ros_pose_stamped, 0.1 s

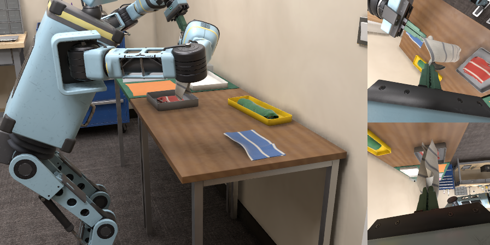R 490 11 1069, 8 84 -53, -99 0 -15, 2. L 509 125 1145, 22 -52 -83, -31 77 -56, 2. Base. Camera -32 -1584 1381, 28 90 -34, 95 -30 -1
right_pose: {position: {x: 0.4900, y: 0.0111, z: 1.0689}, orientation: {x: -0.644, y: 0.592, z: 0.293, w: 0.386}}
right_gripper: {position: 0.0019}
left_pose: {position: {x: 0.5087, y: 0.1251, z: 1.1452}, orientation: {x: -0.182, y: 0.938, z: -0.289, w: 0.060}}
left_gripper: {position: 0.0017}
base: {forward: 0.0000, left: 0.0000, turn_left: 0.000}

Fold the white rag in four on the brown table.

right_pose: {position: {x: 0.4934, y: 0.0045, z: 1.0733}, orientation: {x: -0.652, y: 0.597, z: 0.273, w: 0.380}}
right_gripper: {position: 0.0003}
left_pose: {position: {x: 0.5115, y: 0.1249, z: 1.1423}, orientation: {x: -0.246, y: 0.927, z: -0.281, w: 0.038}}
left_gripper: {position: 0.0000}
base: {forward: -0.0001, left: 0.0001, turn_left: 0.000}
